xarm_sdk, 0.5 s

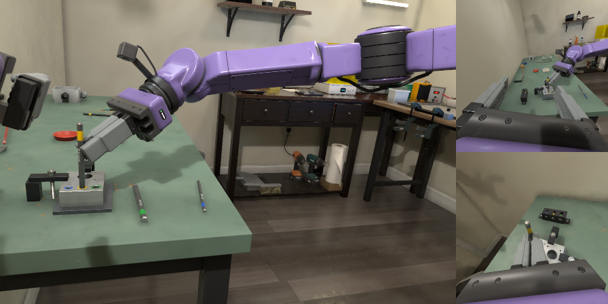R 671 -36 89, 23 83 -50, 97 -26 1, 7. L 560 172 225, 74 -67 -9, -66 -68 -33, 94. Camera 266 307 259, 44 -85 -30, -87 -48 8
right.set_servo_cartesian([670.7, -35.6, 89.1, 178.7, -59.9, 76.3])
right.set_gripper_position(62)
left.set_servo_cartesian([559.6, 172.3, 225.0, -105.9, -70.1, -117.4])
left.set_gripper_position(850)

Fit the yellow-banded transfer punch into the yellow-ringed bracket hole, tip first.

right.set_servo_cartesian([670.0, -36.0, 88.3, 178.6, -59.9, 76.3])
right.set_gripper_position(252)
left.set_servo_cartesian([559.4, 172.4, 225.0, -105.9, -70.1, -117.4])
